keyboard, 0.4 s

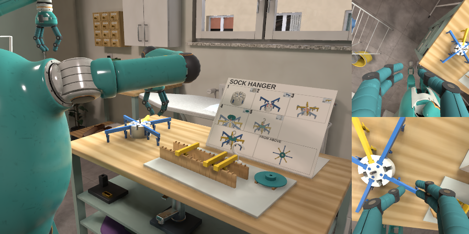R -83 324 1175, 7 100 -1, 93 -7 -36, 21, tips 0 -19 145, 12 18 147, -12 19 147. L -540 66 1269, 0 100 0, 99 0 -16, 30, tips 0 24 146, 12 -23 147, -12 -23 147. Base. Camera 453, 0 28 96, 100 0 0

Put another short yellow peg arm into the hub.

R> d48 r1 s99 e9 L> x1
